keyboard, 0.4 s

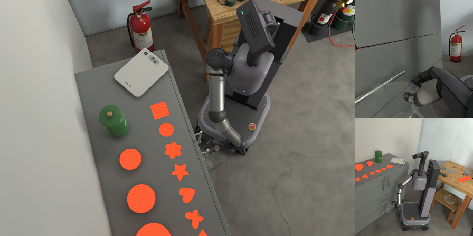R 149 1868 512, -68 48 -55, -65 -4 76, 15, tips 13 24 105, 18 52 105, 4 52 105, -10 51 102. Camera 2238, -1 93 36, 100 1 0

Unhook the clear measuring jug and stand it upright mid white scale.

> a1 x14 thumb 0 6 0 index 0 -6 0 middle 0 -6 0 ring 0 -7 0
